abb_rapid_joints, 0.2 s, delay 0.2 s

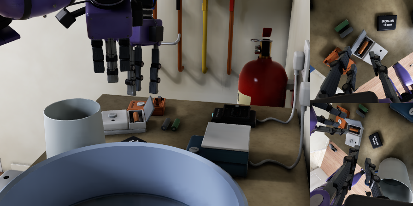R joints 129 56 -74 88 -57 86 -147, 575 38 201, -21 35 -91, 46 -79 -41, 22. L joints 113 88 -71 113 106 -81 40, 552 203 105, 2 -17 -99, -21 -96 16, 42. Torso joints 335. Camera 983 -665 458, -38 84 -38, 92 40 -2
T_ROB_R: MoveAbsJ [129.4,56.3,-73.6,88.3,-56.9,85.7,-147.5], vmax, fine, tool0;
T_ROB_R: g_MoveTo 21.6;
T_ROB_L: MoveAbsJ [113.4,88.4,-71.1,113.2,105.8,-81.2,39.6], vmax, fine, tool0;
T_ROB_L: g_MoveTo 42.5;
Set_torso [335.2];

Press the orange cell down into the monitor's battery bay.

T_ROB_R: MoveAbsJ [127.9,54.2,-75.9,93.4,-59.3,79.3,-143.4], vmax, fine, tool0;
T_ROB_L: MoveAbsJ [112.1,92.3,-71.0,116.3,106.4,-76.4,55.5], vmax, fine, tool0;
